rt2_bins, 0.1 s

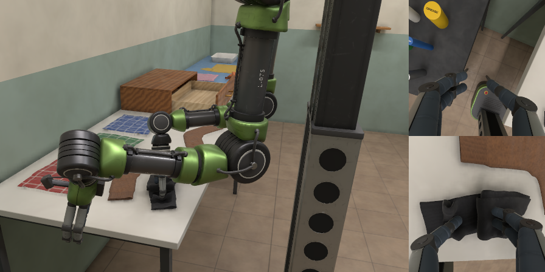R 389 -40 35, 13 -27 -95, 42 -86 30, 52, tips 0 -35 146, 12 34 147, -12 34 147. L 433 374 150, 20 6 -98, 26 -97 0, 34, tips 0 26 145, 12 -25 147, -12 -25 147. Base. Camera 21 938 642, 20 -91 -37, -97 -23 3

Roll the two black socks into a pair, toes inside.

0 128 129 128 130 129 128 131 128 126 128 128 130 128 128 130 128 128 128 128 128 128 128 186 128 128 128 128 128 128 128 128 128 128 128 128
